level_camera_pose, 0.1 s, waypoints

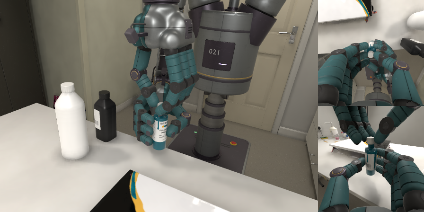R 21 330 548, -4 8 -100, -100 -1 4, 31, tips 0 -31 231, 37 27 234, 0 28 234, -37 29 234. L 19 234 540, 6 100 -3, -84 7 54, 19, tips 0 24 231, 37 -20 234, 0 -24 235, -37 -21 233. Camera 1199, 2 42 91, 100 -6 0
R505582387496508400400499504031t500500500i500500500m500500500r500500500 L505558385506600497416507554019t500500500i500500500m500500500r500500500

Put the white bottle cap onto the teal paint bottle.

R505582387496507400400499504016t500524490i500488496m500486495r500487495 L505560385506600497416507554004t500497499i500500501m500505498
